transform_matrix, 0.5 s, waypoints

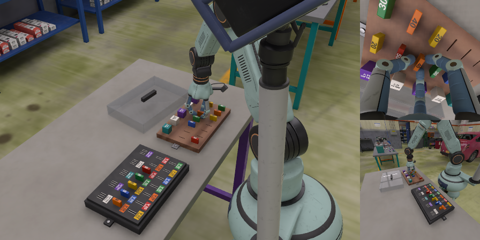R 349 -265 37, -1 0 -100, 0 100 0, 22, tips 0 -19 147, 17 9 147, -16 10 146. Base. Camera -170 766 904, 40 -68 -62, -86 -51 0
matrix: -1.000 -0.002 -0.007 0.349 -0.002 1.000 0.004 -0.265 0.007 0.004 -1.000 0.037; gripper: 0.022; thumb: 0.000 -0.019 0.147; index: 0.017 0.009 0.147; middle: -0.016 0.010 0.146
base: 0.000 0.000 0.000

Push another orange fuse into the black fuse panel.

matrix: -1.000 -0.002 -0.007 0.349 -0.002 1.000 0.003 -0.265 0.007 0.004 -1.000 0.037; gripper: 0.000; thumb: 0.000 0.000 0.138; index: -0.005 -0.003 0.135; middle: 0.005 -0.003 0.135
